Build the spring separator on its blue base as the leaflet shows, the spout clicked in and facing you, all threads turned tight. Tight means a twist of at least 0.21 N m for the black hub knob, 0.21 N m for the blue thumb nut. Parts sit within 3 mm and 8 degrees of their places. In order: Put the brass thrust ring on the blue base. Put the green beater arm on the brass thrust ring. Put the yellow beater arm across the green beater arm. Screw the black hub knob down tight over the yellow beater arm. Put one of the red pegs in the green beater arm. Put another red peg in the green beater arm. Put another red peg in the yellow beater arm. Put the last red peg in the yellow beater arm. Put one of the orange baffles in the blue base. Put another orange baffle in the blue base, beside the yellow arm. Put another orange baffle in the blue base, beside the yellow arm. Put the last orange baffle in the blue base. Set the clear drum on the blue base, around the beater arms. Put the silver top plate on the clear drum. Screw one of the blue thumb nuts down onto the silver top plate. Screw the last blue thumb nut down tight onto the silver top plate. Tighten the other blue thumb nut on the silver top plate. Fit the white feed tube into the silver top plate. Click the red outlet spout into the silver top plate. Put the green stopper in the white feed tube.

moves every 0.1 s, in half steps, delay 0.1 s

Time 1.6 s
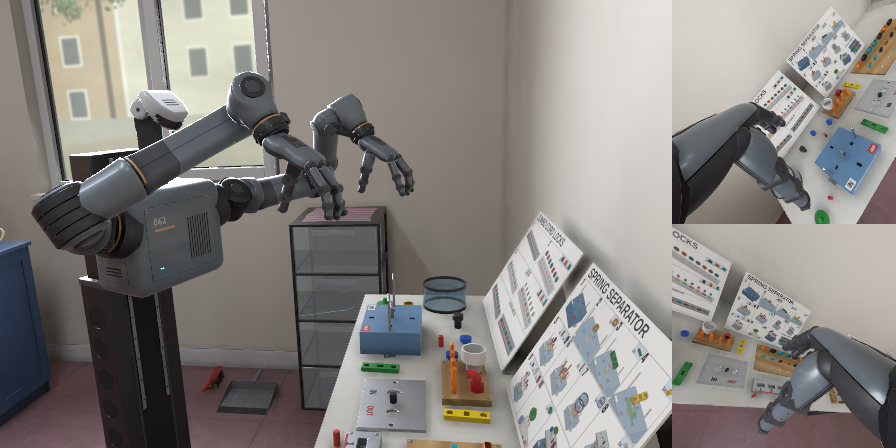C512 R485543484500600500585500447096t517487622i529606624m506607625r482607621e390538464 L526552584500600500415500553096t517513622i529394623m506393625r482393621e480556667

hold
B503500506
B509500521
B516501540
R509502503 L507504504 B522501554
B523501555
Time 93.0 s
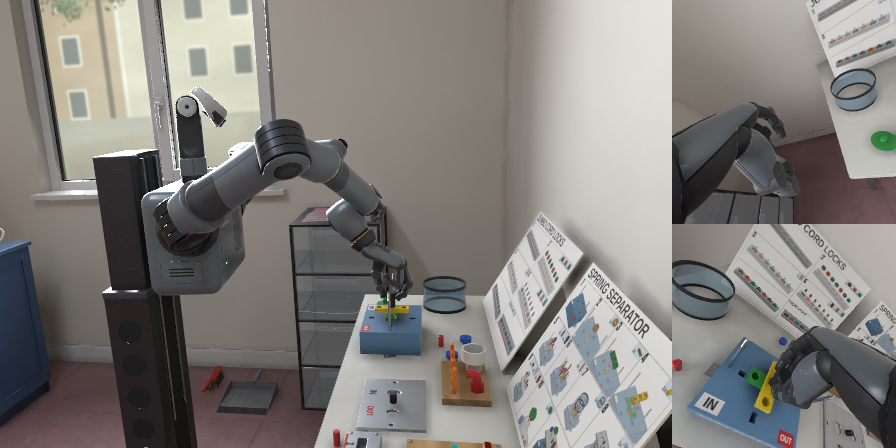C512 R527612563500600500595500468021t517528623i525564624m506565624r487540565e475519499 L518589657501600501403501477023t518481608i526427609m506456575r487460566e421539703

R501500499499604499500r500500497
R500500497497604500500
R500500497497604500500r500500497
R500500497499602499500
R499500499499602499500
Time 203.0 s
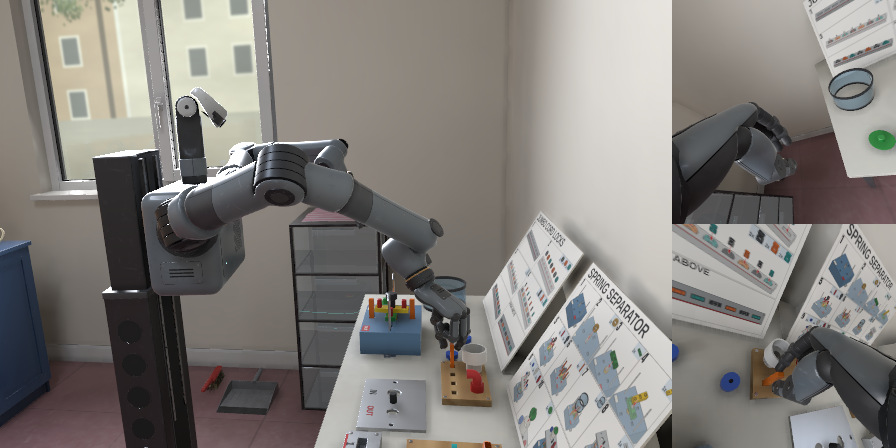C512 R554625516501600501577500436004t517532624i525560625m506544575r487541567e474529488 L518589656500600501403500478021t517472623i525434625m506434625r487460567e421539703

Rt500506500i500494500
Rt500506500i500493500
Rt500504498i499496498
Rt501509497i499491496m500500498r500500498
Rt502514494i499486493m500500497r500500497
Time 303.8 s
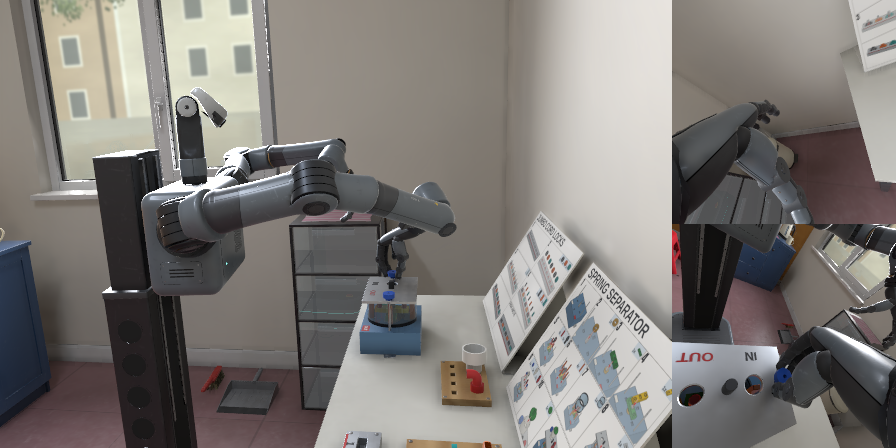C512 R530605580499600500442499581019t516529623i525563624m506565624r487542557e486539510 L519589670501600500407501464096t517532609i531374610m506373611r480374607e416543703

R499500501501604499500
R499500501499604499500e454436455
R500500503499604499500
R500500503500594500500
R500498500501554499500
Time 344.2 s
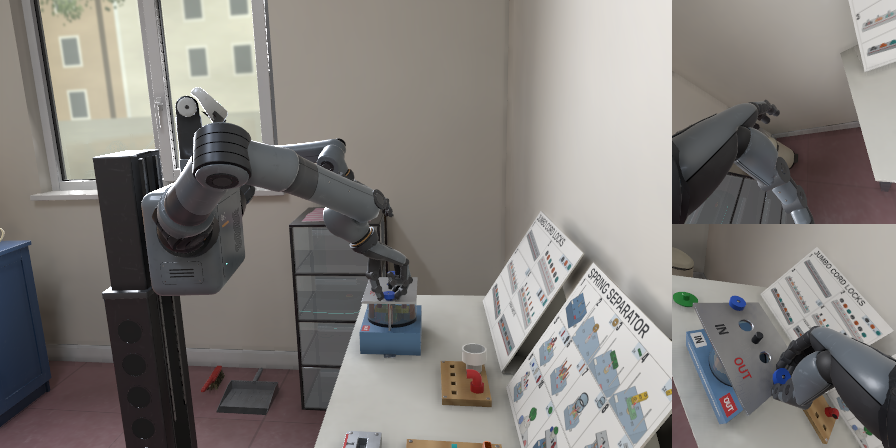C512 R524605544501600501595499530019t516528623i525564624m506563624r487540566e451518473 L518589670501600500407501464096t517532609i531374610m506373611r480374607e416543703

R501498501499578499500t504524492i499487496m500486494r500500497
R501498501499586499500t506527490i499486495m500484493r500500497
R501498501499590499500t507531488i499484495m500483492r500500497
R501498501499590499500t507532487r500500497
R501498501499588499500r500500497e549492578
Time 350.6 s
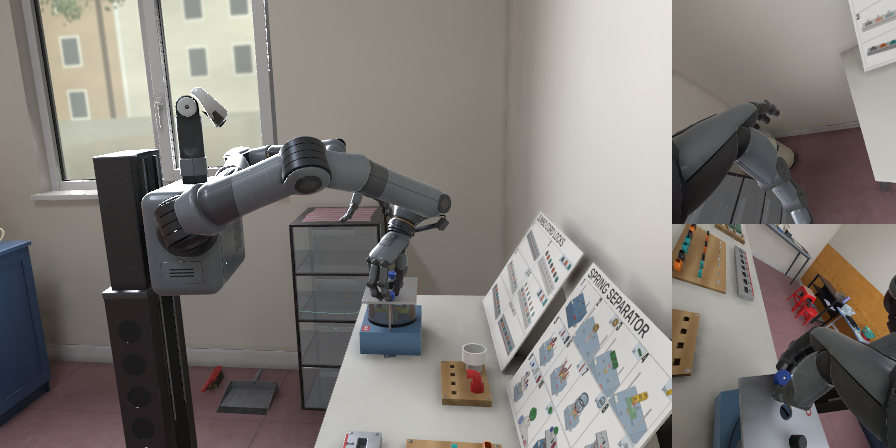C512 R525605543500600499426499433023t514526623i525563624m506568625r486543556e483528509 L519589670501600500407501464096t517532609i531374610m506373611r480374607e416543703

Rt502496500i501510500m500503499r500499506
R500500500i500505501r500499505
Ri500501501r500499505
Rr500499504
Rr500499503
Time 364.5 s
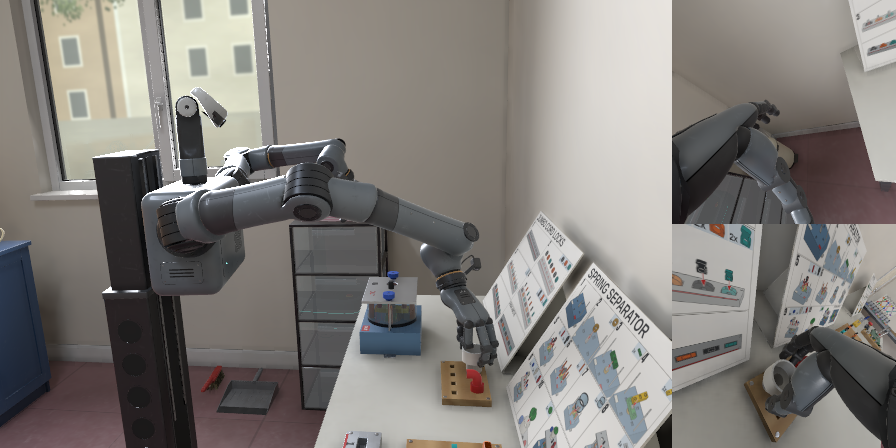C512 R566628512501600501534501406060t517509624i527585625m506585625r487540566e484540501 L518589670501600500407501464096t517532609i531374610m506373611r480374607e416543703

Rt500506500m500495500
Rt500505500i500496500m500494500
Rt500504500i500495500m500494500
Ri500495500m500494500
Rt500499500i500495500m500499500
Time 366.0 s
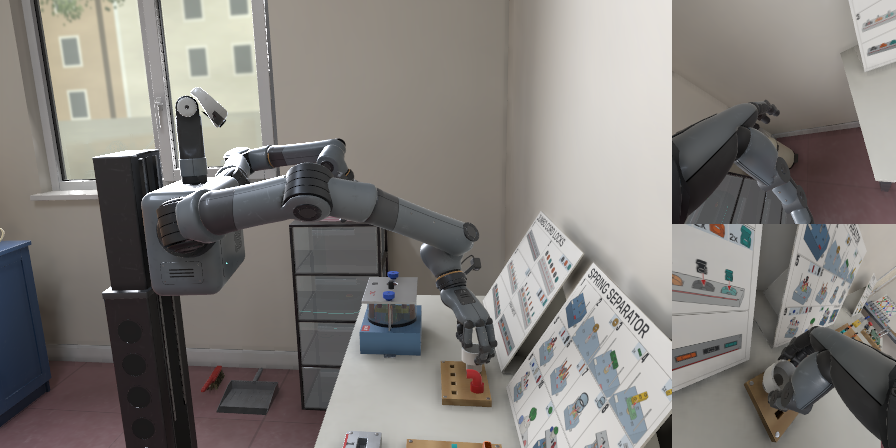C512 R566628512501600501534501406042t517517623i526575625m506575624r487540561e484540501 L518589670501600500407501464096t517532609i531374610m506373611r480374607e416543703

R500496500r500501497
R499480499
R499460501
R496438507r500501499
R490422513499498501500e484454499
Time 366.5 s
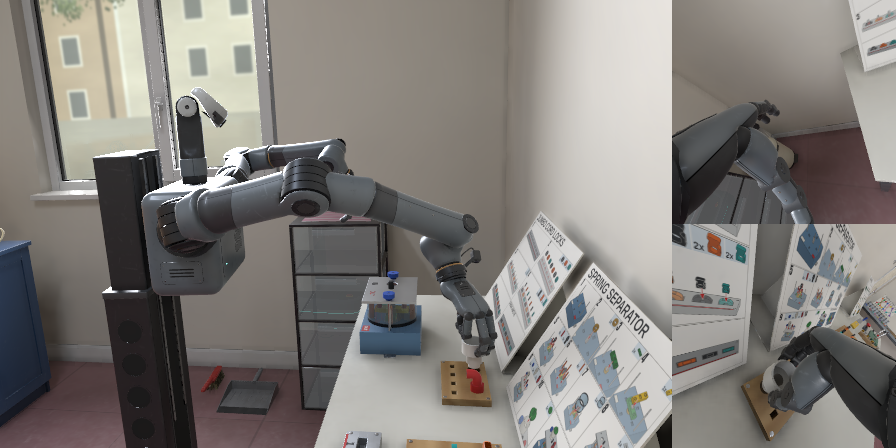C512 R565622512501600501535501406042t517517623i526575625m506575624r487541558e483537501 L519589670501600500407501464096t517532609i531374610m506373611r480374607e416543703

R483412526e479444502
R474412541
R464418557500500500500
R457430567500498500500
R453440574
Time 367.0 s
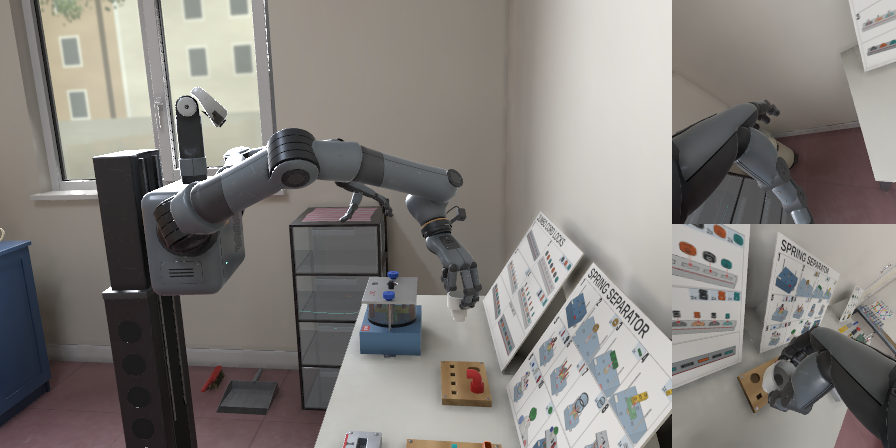C512 R558599523501600501536500407042t517517623i526575625m506575624r487542557e478523501 L518589670501600500407501464096t517532609i531374610m506373611r480374607e416543703

R450450580501498501500
R447460583
R446468584
R445476588e494476541
R445484588501498501500
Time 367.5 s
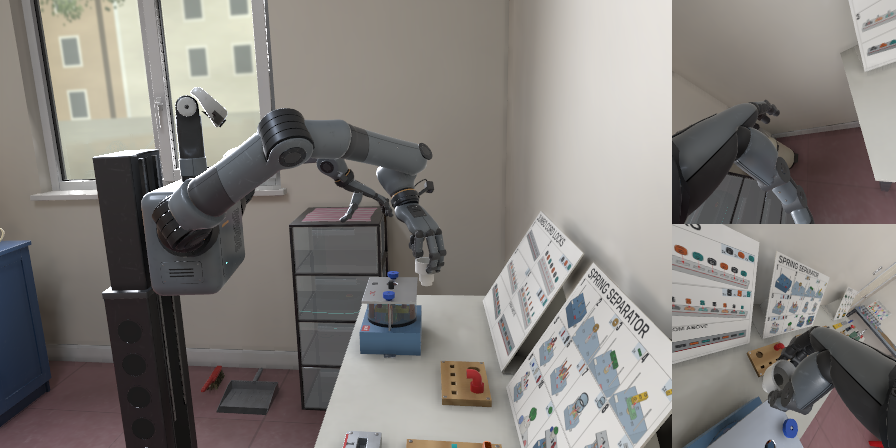C512 R544587545501600502537501407042t517517623i526575625m506575624r487542557e475514507 L518589670501600500407501464096t517532609i531374610m506373611r480374607e416543703

R443494590
R445504588500498500500
R456522574
R464534557
R481538531
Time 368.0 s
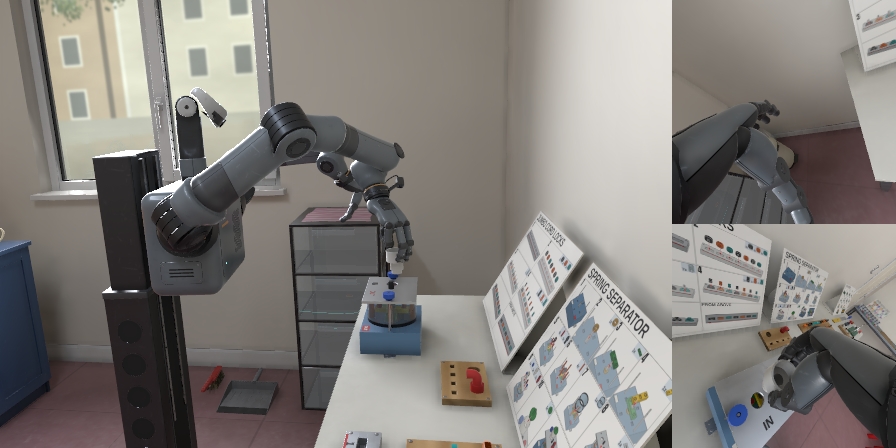C512 R531589568501600502538501408042t517517623i526575625m506575624r487542557e475512519 L518589670501600500407501464096t517532609i531374610m506373611r480374607e416543703

R493532510501498501500
R499520499
hold
hold
hold
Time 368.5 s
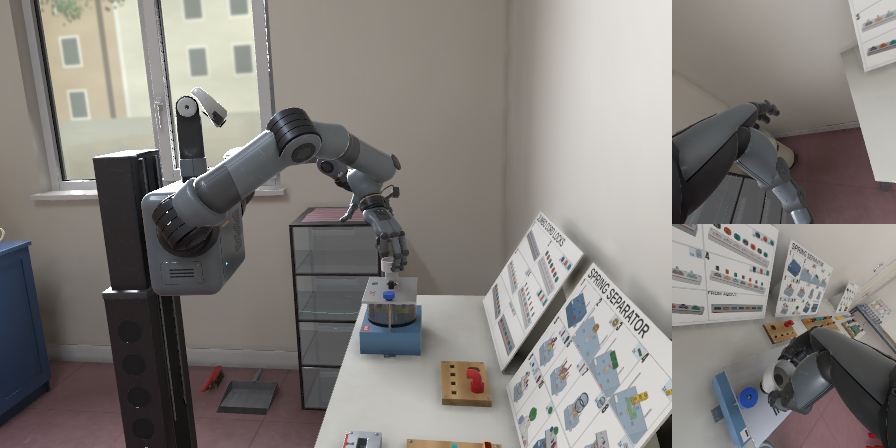C512 R529595570501600502539502408042t517517623i526575625m506575624r487542557e477514522 L519589670501600500407501464096t517532609i531374610m506373611r480374607e416543703

hold
hold
R501500499500502500500
R503502500499502499500
R501506501
R499510501
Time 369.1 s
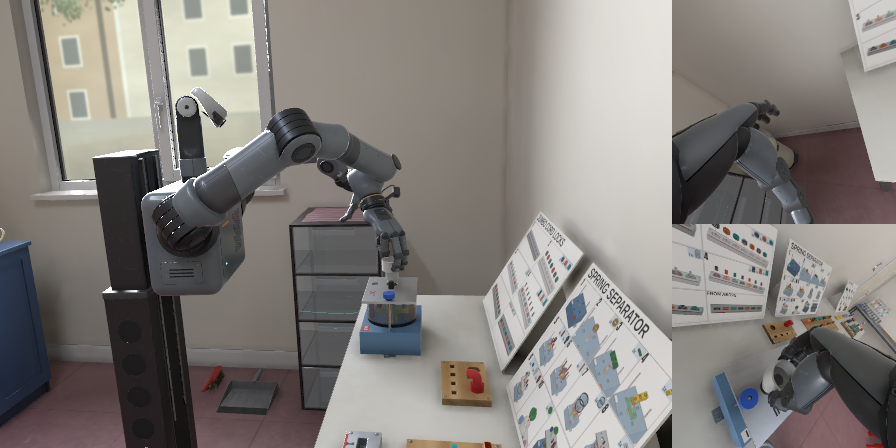C512 R529595570501600502538501408042t517517623i526575625m506575624r487542557e477514523 L518589670501600500407501464096t517532609i531374610m506373611r480374607e416543703

R499512499
R499514499
R500514500
R500516500499500501500
R503514500
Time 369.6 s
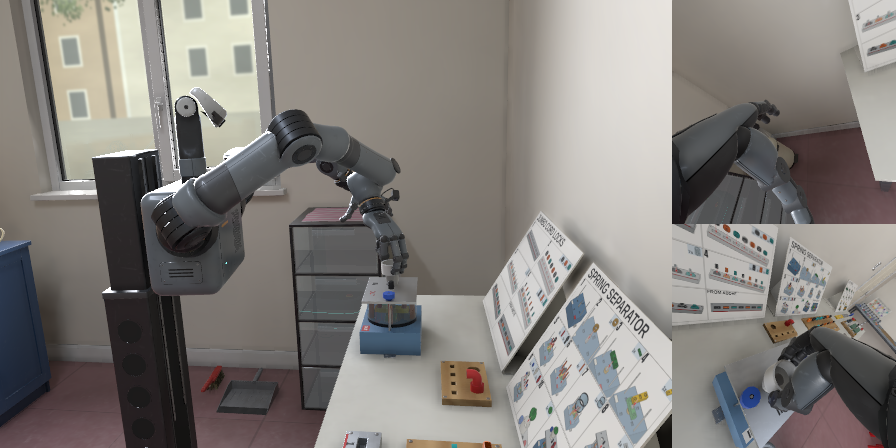C512 R529597571502600501538501408042t516517623i526575625m506575624r487542557e478515523 L518589670501600500407501464096t517532609i531374610m506373611r480374607e416543703

hold
hold
hold
R503498500
R503486500t504516498r500501499
R503486500
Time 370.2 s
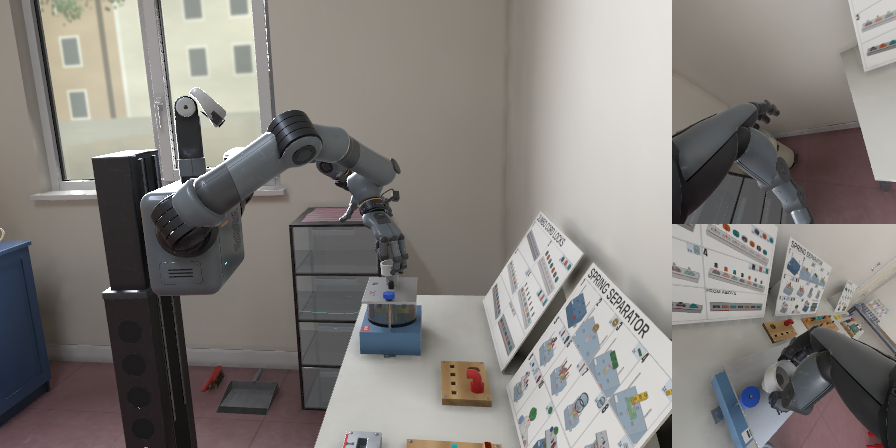C512 R529597570501600501538500408042t516516623i526575625m506575624r487542557e478515523 L518589670501600500407501464096t517532609i531374610m506373611r480374607e416543703

hold
hold
Rt500517497
hold
hold
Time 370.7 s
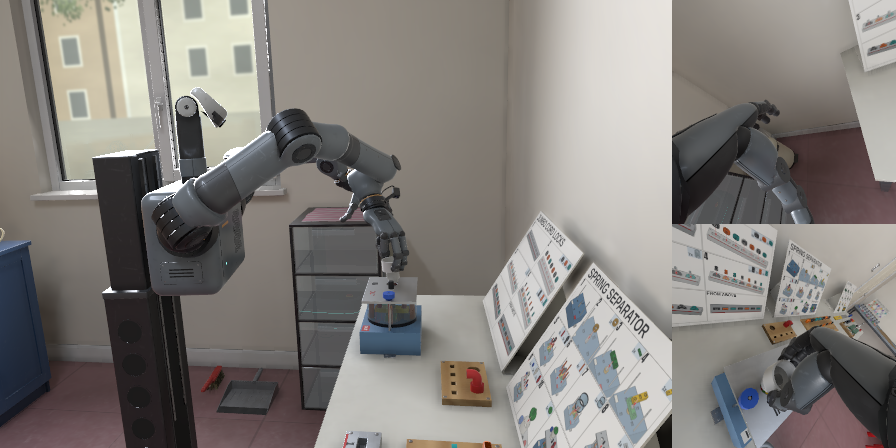C512 R529595571501600501538500408042t518516624i526575625m506575624r486543556e477515523 L518589670501600500407501464096t517532609i531374610m506373611r480374607e416543703

R500500500494500509500
R500498500492500517500
R503500500495500511500e503504517
hold
R500498500
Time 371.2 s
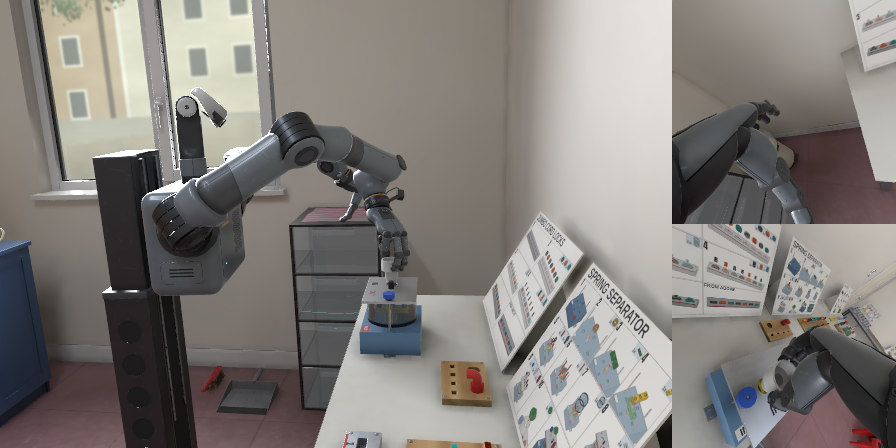C512 R529595570493600497538500408042t517516623i526575625m506575624r486543556e478516526 L519589670501600500407501464096t517532609i531374610m506373611r480374607e416543703

hold
hold
hold
R500502500
R499504499503498500500
R499506499
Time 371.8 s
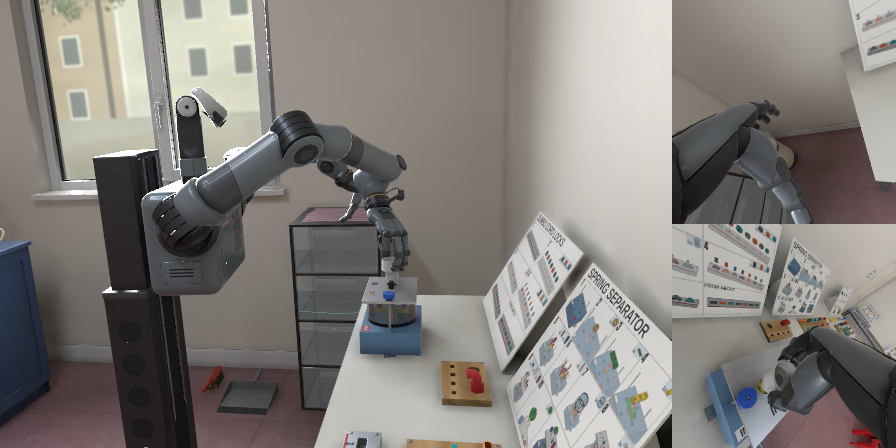C512 R529595570493600497538500408042t517516623i526575625m506575624r486543556e478516526 L519589670501600500407501464096t517532609i531374610m506373611r480374607e416543703

R499508499
R500512500
R500514500
R500514500
R499516499500500500500
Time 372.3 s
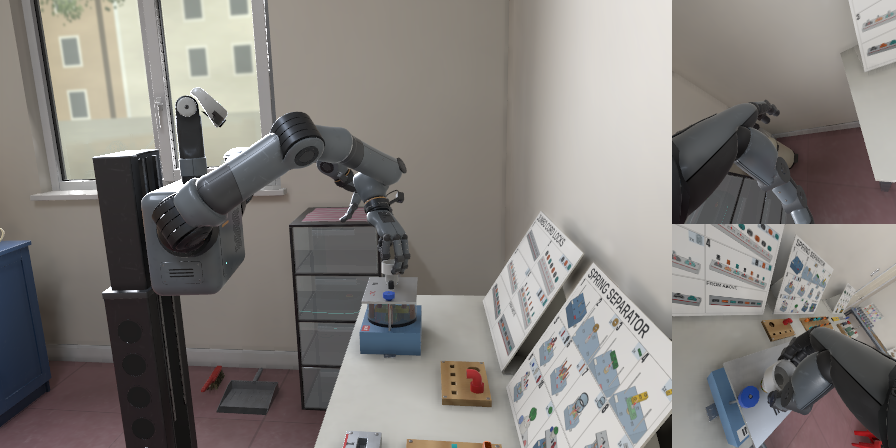C512 R529597570494600498539501408042t517516623i526575625m506575624r486543556e479516526 L518589670501600500407501464096t517532609i531374610m506373611r480374607e416543703

hold
hold
hold
R499500499
hold
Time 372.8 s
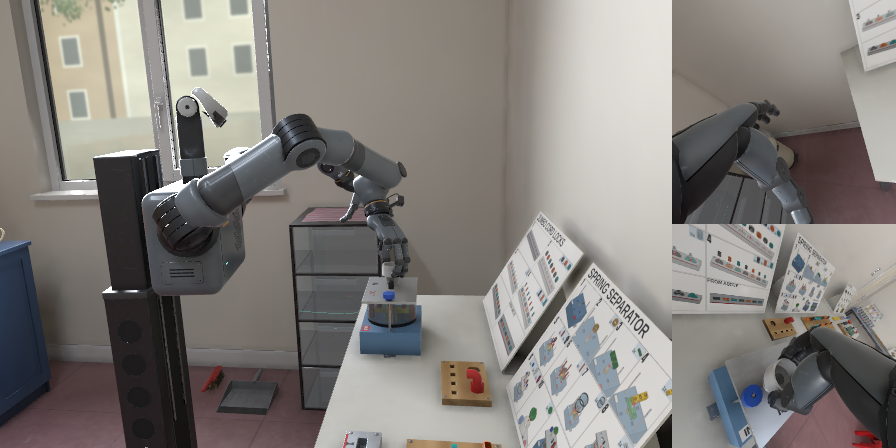C512 R529599570494600498539501408042t517516623i526575625m506574624r486543556e479517526 L519590670501600500407501464096t517532609i531374610m506373611r480374607e416543703

hold
Rt501513498i500495499m500494498
Rt500504500i500498500m500498500
Rt500499500i500501500m500501500
Rt500499500i500501500m500501500
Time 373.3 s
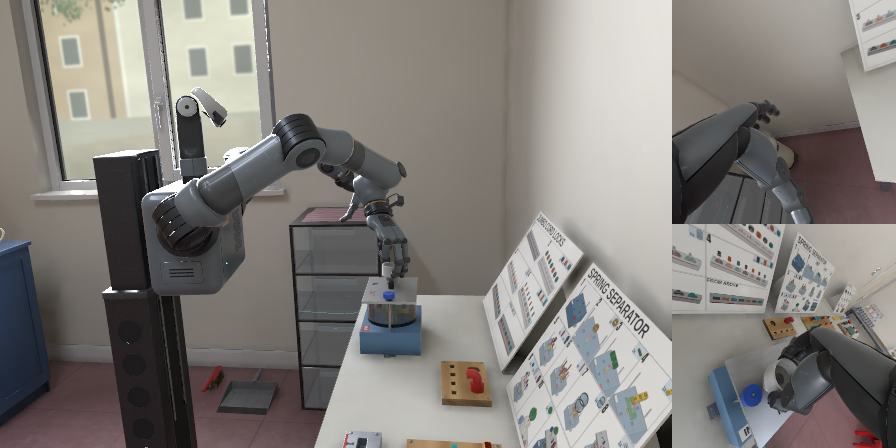C512 R529599570494600498539501408044t517515623i526576625m506575625r486543556e479517526 L519589670501600500407501464096t517532609i531374610m506373611r480374607e416543703

Rt500499500i500502500m500502500
Rt500498500i500502500m500502500
Rt500495500i501506500m500507500r500499502
Rt500493500i501507500m500508500r500499505
Rt500496500r500499505
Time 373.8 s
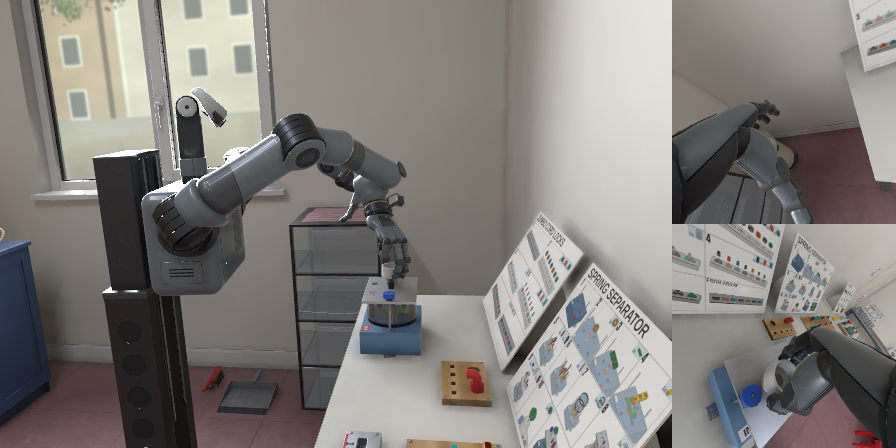C512 R529599570494600498539501408053t516511624i527581625m506580625r487542557e479517526 L518589670501600500407501464096t517532609i531374610m506373611r480374607e416543703

Rr500499505
Rr500499505
Rr500499505
hold
hold
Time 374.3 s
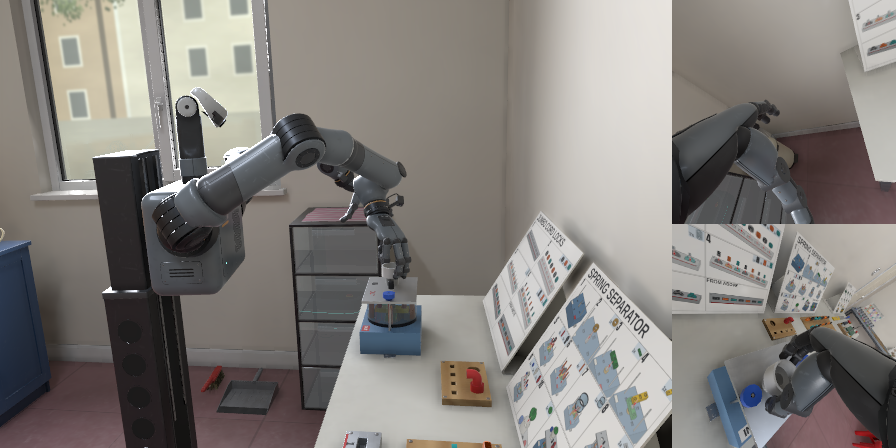C512 R529599570494600498539501408060t516508623i527584625m506585625r487541566e479517526 L518589670501600500407501464096t517532609i531374610m506373611r480374607e416543703

R500480500t500506500i499495500m500494500
R500458497t500512500i499489500m500489500
R505446483500504500500t500512500i499488500m500488500
R512444464500506500500t500510500i500495500m500495500
R526454436500510500500t500503500i500495500m500495500
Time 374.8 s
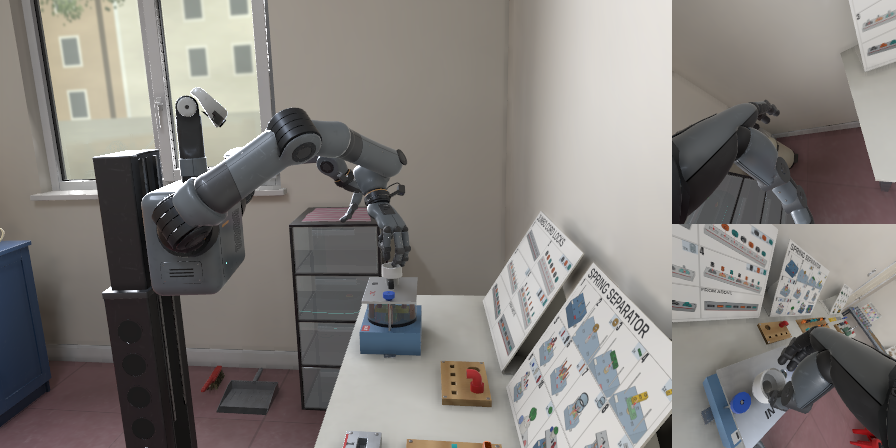C512 R530590568494600498537501407038t516519624i526574625m506574625r487540566e477514524 L518589670501600500407501464096t517532609i531374610m506373611r480374607e416543703

R537470410499512499500t500502500
R542486399500516497500t501500500i500498500m500499500
R542494396500518497500t501506499i500496499m500497499r500500499
R542502396500518497500t500501500i500499500m500499500r500500501e495506459
R542510399500520497500t500505499i500497499m500496499r500500499
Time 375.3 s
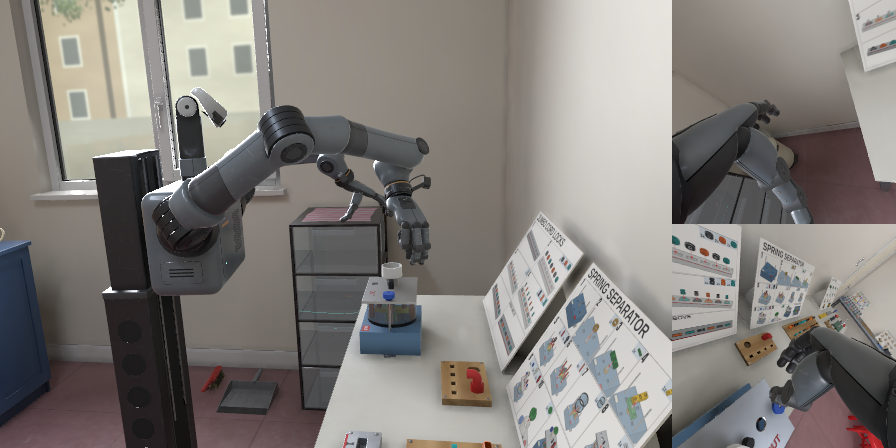C512 R540584543495600499524500403029t517524623i526569624m506570624r487540566e474513510 L519589670501600500407501464096t517532609i531374610m506373611r480374607e416543703

R541518400500522497500t500499500i500501500m500501500r500500501
R542524399499522496500m500501500
R541530400499520496500
R538536403500520497500
R538546406500520497500
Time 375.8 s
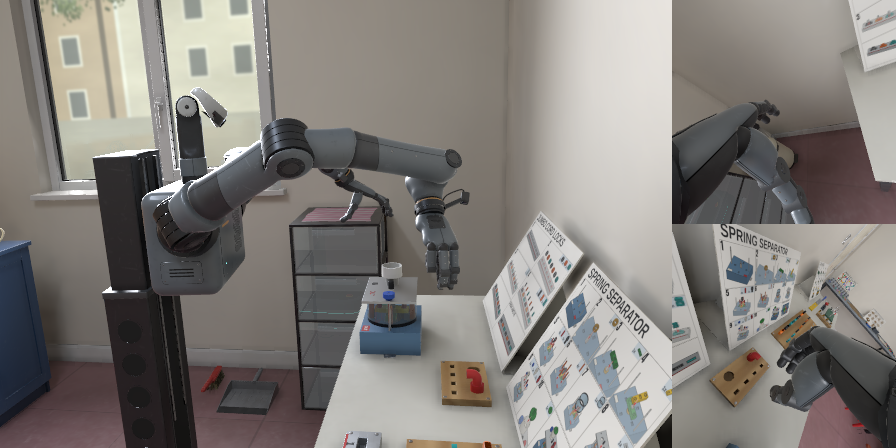C512 R552591515498600500505500400029t517524623i526569624m506570624r487540567e475519501 L519589670501600500407501464096t517532609i531374610m506373611r480374607e416543703

R537554410500518497500
R533568420500518497500
R529578433500516497500
R521584453500512497500
R514580472499510496500
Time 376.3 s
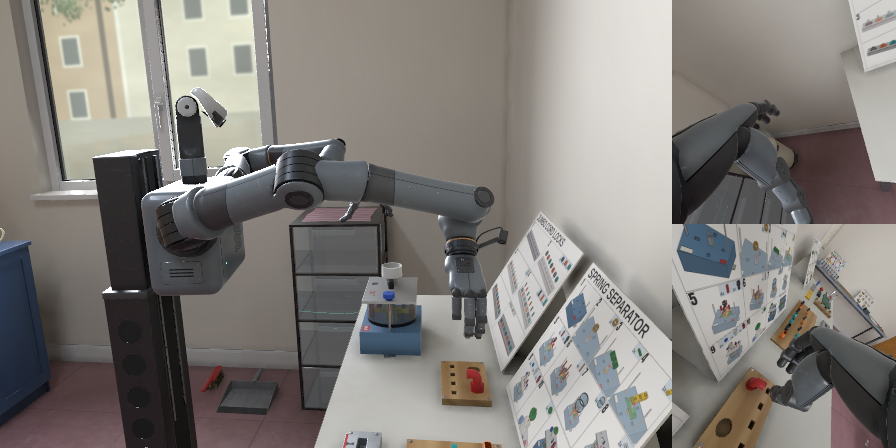C512 R561609493499600501488501401030t517524623i526569624m506570624r487540567e481533498 L519589670501600500407501464096t517532609i531374610m506373611r480374607e416543703

R505564489
R501544499
R500522500501500499500
hold
hold
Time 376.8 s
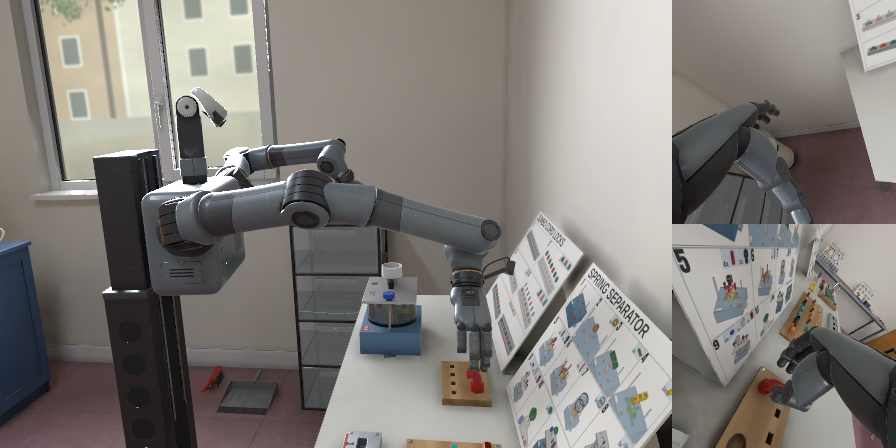C512 R562621491501600501484501401030t517524623i526569624m506570624r487540567e484542499 L518589670501600500407501464096t517532609i531374610m506373611r480374607e416543703

hold
R500506503
R500512503499502499500
R501518501
R500524500500500500500
R500528500
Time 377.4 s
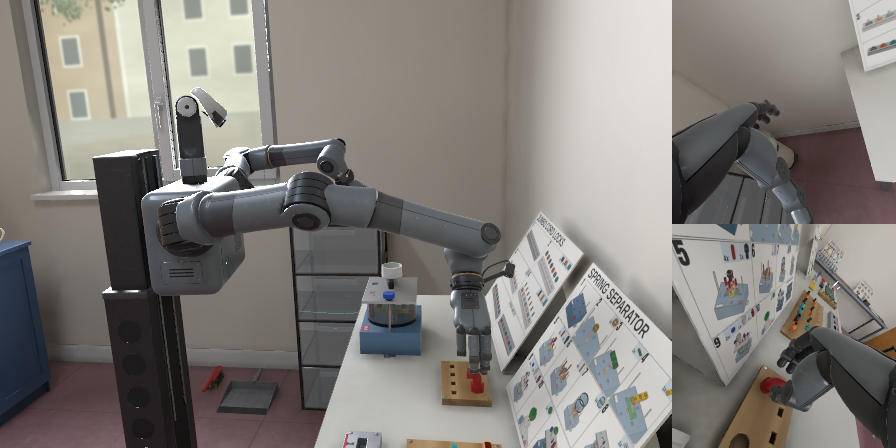C512 R562624491501600500483500401030t517524623i526569624m506570624r487540567e485544499 L518589670501600500407501464096t517532609i531374610m506373611r480374607e416543703

R500528500
R500522500
R500514500
R499508501
hold
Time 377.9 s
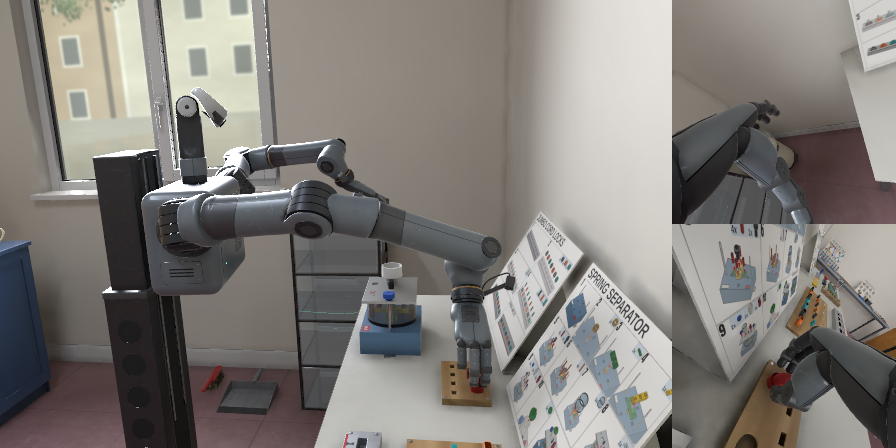C512 R562630491501600501483501401030t517524623i526569624m506570624r487540567e485548500 L519589670501600500407501464096t517532609i531374610m506373611r480374607e416543703

hold
hold
Rt500504500i500496500m500496500
hold
Ri500496500m500495500
Rt500503500i500496500m500495500
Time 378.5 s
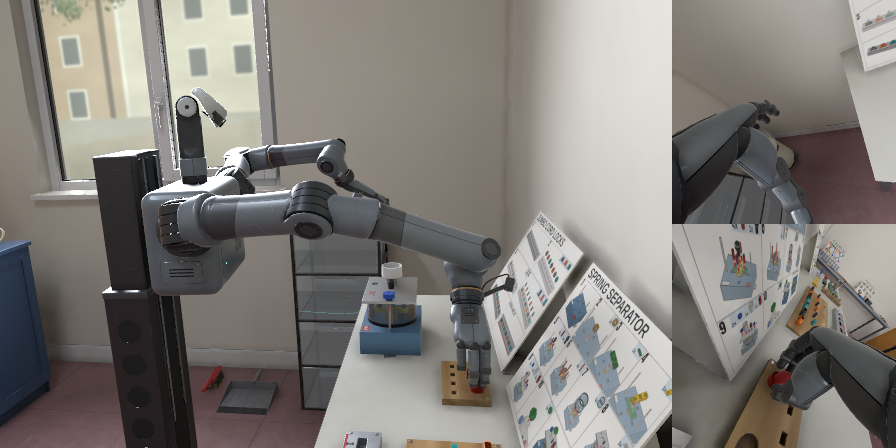C512 R562631491501600500483501401023t517527623i525566624m506566624r487540567e485548500 L518589670501600500407501464096t517532609i531374610m506373611r480374607e416543703

Ri500496500m500495500
Rt500503500i500496500m500495500
Rt500503500i500496500m500495500
Rt500503500i500496500m500495500
Rt499499500i500496500m500500499
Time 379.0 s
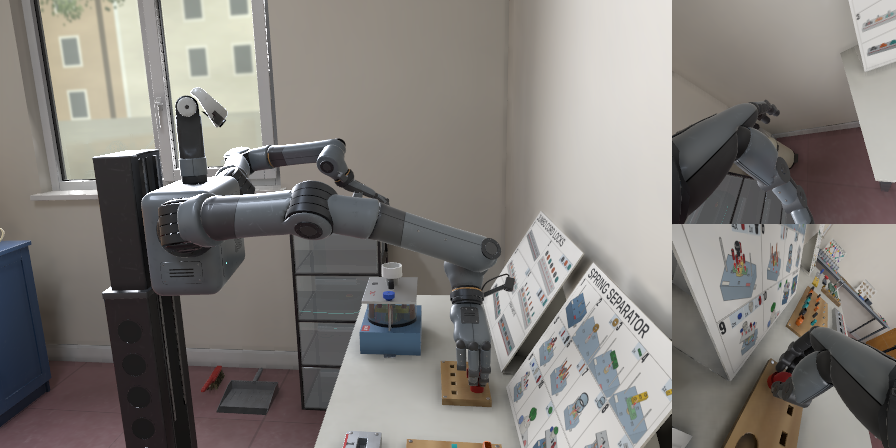C512 R562630491501600500483501401014t517530623i525560624m506560625r487540567e485548500 L518589670501600500407501464096t517532609i531374610m506373611r480374607e416543703

Ri500496500m500501499
Rt499500500i500499500m500499500
Rt501510498i500498499m500495499r500500498
R500500500t502515496i500495498m500492498r500500497
Rt502512497m500494498
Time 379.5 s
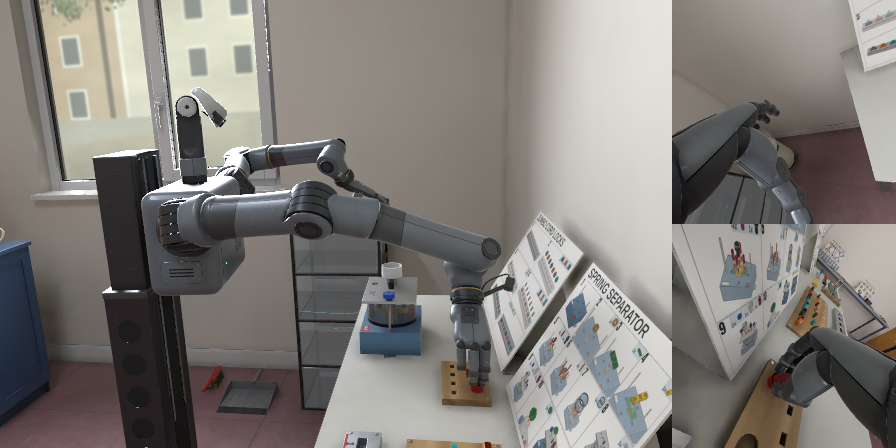C512 R562630491501600500483501401011t517531623i524558624m506559625r487541566e485548500 L518589670501600500407501464096t517532609i531374610m506373611r480374607e416543703

Rt501513497i500494498m500493497r500500497
Rt501515495i499493497m500491496r500500497
Rr500500497
Rt501516495i499492497m500490496r500500497
Rr500500497
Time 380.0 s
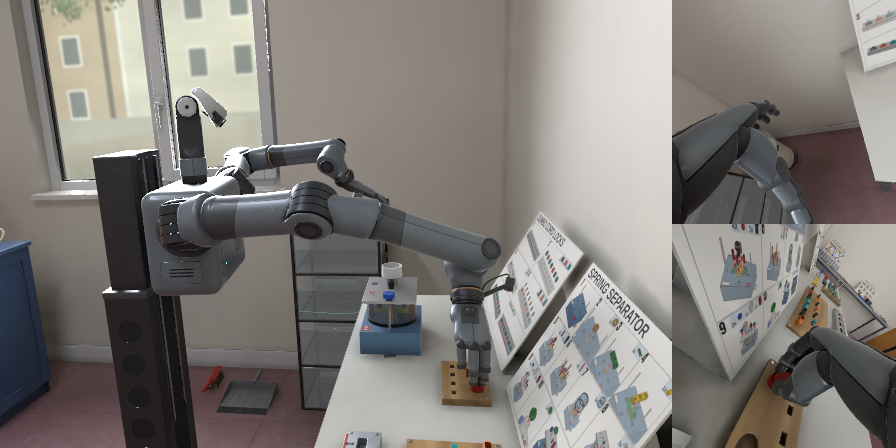C512 R562630491501600500483501401009t517532623i524558624m506558625r487541561e485548500 L518589670501600500407501464096t517532609i531374610m506373611r480374607e416543703

R500488500
R500470500r500501497e496476501
R497446503
R493424507
R485410521500498500500t502517495m500490495r500501499
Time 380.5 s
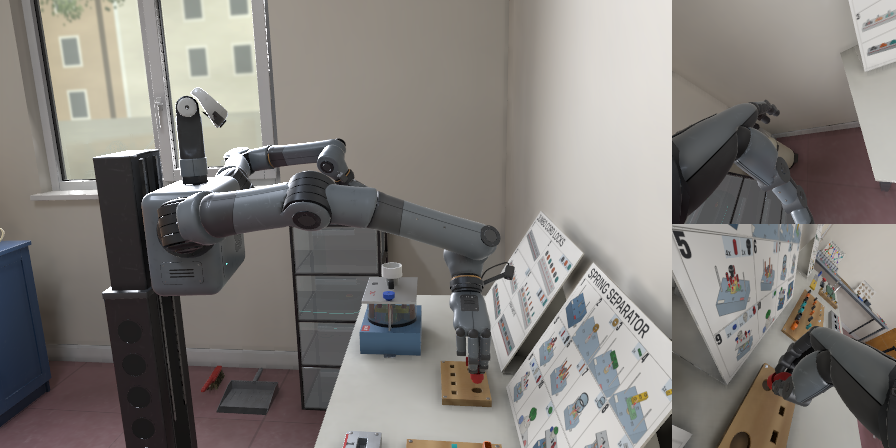C512 R562622492501600500483501401009t517532623i524557624m506558625r487541557e485543500 L519589670501600500407501464096t517532609i531374610m506373611r480374607e416543703

R477408539t502519494i499491497m500489495
R470414554t502520493m500488494
R461424566500498503500t502522492i499489496m500487493r500501500
R454436576
R452446584500498500500
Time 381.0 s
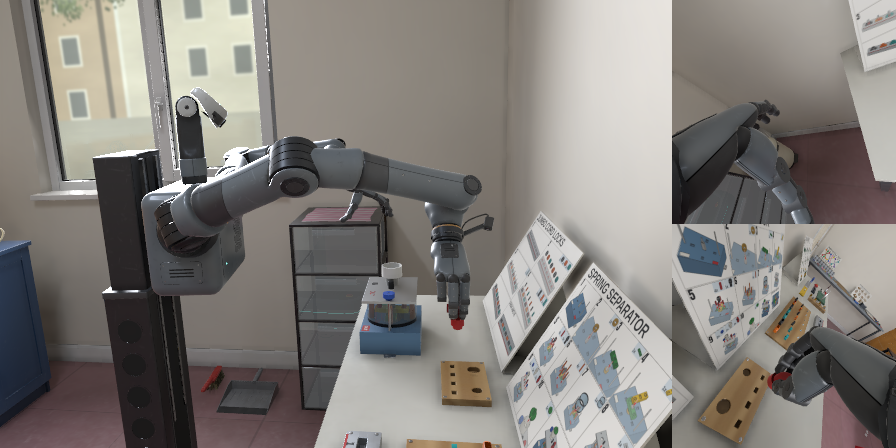C512 R554599505501600501485501401009t517532623i524557624m506558625r486543556e479527499 L518589670501600500407501464096t517532609i531374610m506373611r480374607e416543703

R450456588500496500500
R449464590e489464526
R446472593500498503500
R445482594500498503500
R446492596501498501500
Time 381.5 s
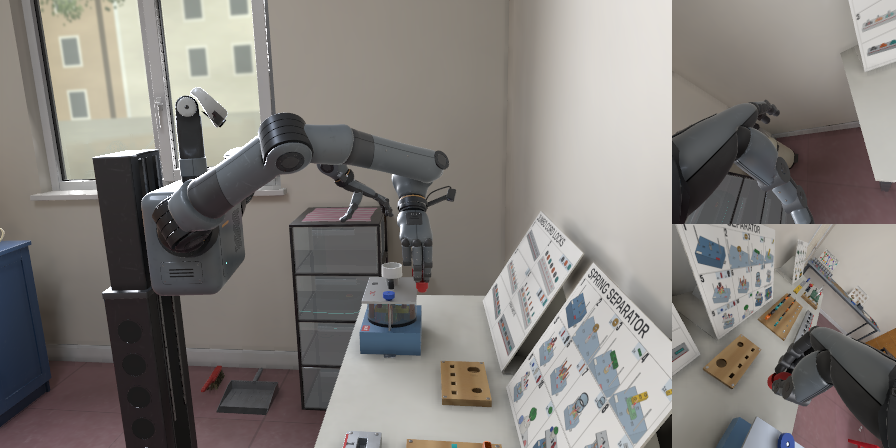C512 R540589529502600500488500401009t517532623i524557624m506558625r486543557e475516504 L518589670501600500407501464096t517532609i531374610m506373611r480374607e416543703

R445500597501498501500
R449516587
R459532571499498501500
R472540548
R489540520e509510517
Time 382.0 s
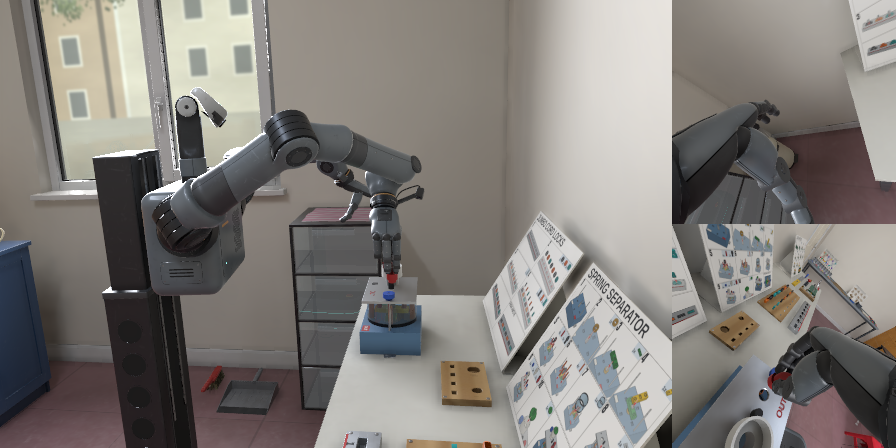C512 R527593552501600500490500401009t517532623i524557624m506558625r486543557e477515513 L518589670501600500407501464096t517532609i531374610m506373611r480374607e416543703

R499528504503500500500
hold
hold
hold
R500500500
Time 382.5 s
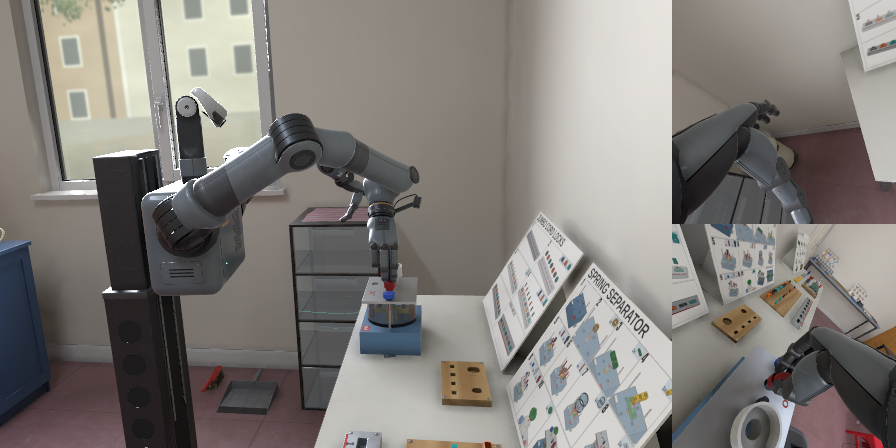C512 R526598554501600501490501401009t517532623i524557624m506558625r486543557e478517516 L518589670501600500407501464096t517532609i531374610m506373611r480374607e416543703

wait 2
R501502499501500501500
R503504497503500503500
R503506497
R501508499
R500514500
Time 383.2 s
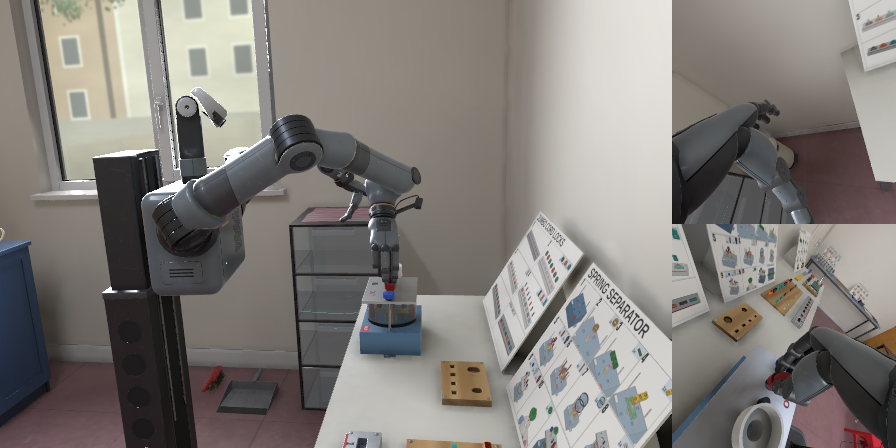C512 R526599553500600502490502401009t517532623i524557624m506558625r486543557e478518515 L518589670501600500407501464096t517532609i531374610m506373611r480374607e416543703

R499518501
R499512501
R499504499
hold
hold
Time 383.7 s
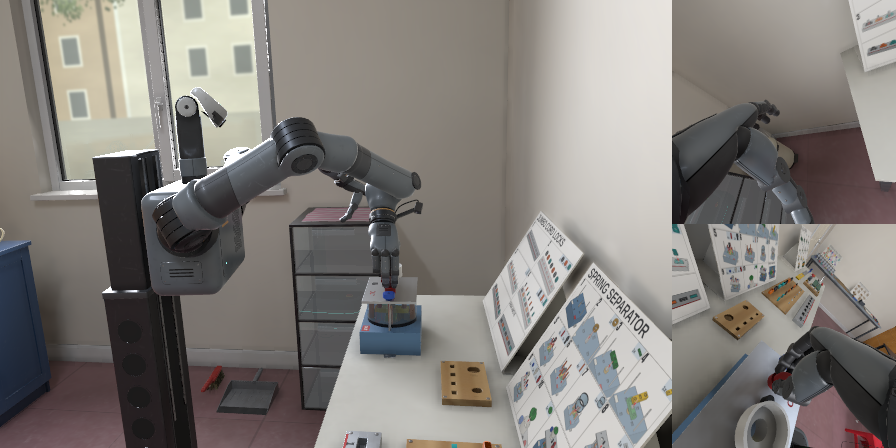C512 R526601554500600502490502401009t517532623i524557624m506558624r486543557e479519515 L518589670501600500407501464096t517532609i531374610m506373611r480374607e416543703

R500508500
R500514500
R500518500
R501524499
hold
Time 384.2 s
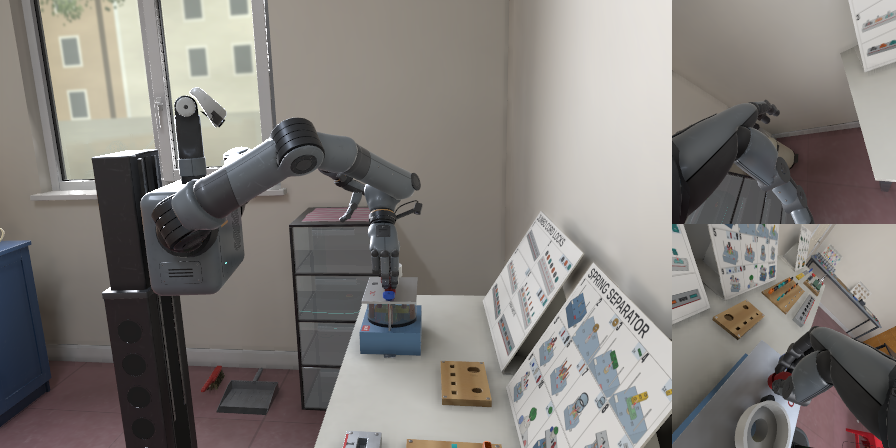C512 R526602554500600502490502401008t517533623i524557624m506558624r486543557e480519516 L518589670501600500407501464096t517532609i531374610m506373611r480374607e416543703

Rm500488495
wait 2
R501514499
R501508499
R501502499
R500496500
